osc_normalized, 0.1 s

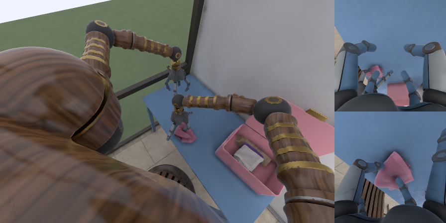R 471 183 841, -2 -18 -98, -10 -98 18, 54, tips 0 -36 179, 146 0 157, 0 37 179, -145 0 158. L 682 355 959, -7 -20 -98, 92 37 -14, 109, tips 0 64 179, 64 0 179, 0 -64 179, -64 0 179. Base. Head 35 58. Camera 95 44 1684, 43 30 -85, 57 -82 0

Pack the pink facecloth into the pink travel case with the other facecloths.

[0.001, 0.003, -0.005, 0.000, 0.000, 0.000, 0.45, 0.000, 0.000, 0.000, 0.000, 0.000, 0.000, 0.000, 0.000, 0.000, 0.000, 0.000, 0.000, 0.000, 0.000, 0.000, 0.000, 0.000, 0.000, -0.12, 0.000, 0.000, 0.000, 0.000, 0.000, 0.000, 0.000, 0.000, 0.000, 0.000, 0.000, 0.000, 0.000, 0.000, 0.000, 0.000, 0.000]
